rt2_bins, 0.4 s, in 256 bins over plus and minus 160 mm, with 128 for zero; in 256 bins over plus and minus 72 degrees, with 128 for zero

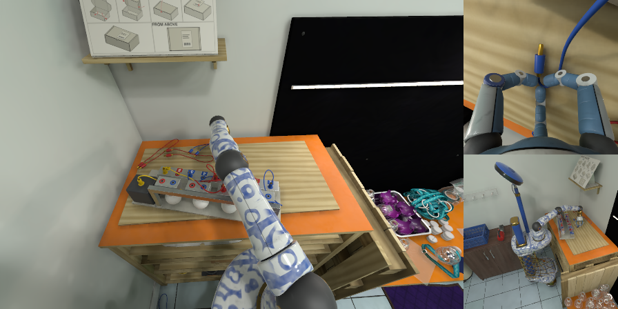R 655 93 877, -10 -33 -94, 31 89 -34, 11, tips 0 -14 132, 12 7 132, -12 7 132. Base. Head -3 46. Camera 21 147 1597, 70 -3 -72, -5 -100 0

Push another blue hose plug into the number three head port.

0 127 128 126 128 128 128 244 128 129 129 128 128 130 128 128 130 128 128 128 128 128
